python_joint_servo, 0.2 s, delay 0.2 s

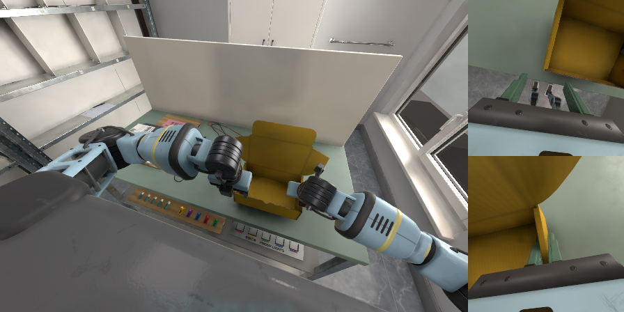R joints 67 30 -77 108 -153 84 74, 499 -102 901, 56 0 -83, 1 -100 0, 9. L joints 82 37 -80 127 -117 96 88, 375 119 981, 22 -2 -98, 3 -100 3, 72. Torso joints 499. Base. Camera 115 27 1426, 66 23 -71, 33 -94 0
right.servo_j([1.163, 0.516, -1.345, 1.880, -2.671, 1.462, 1.286])
right.gripper.move(0.009)
left.servo_j([1.436, 0.643, -1.398, 2.218, -2.034, 1.672, 1.539])
left.gripper.move(0.072)
torso.move(0.499)
base.move(0.000, 0.000, 0.000)

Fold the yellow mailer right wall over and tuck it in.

right.servo_j([1.212, 0.454, -1.338, 1.725, -2.628, 1.408, 1.242])
right.gripper.move(0.008)
left.servo_j([1.439, 0.900, -1.334, 2.226, -1.881, 1.643, 1.518])
left.gripper.move(0.075)
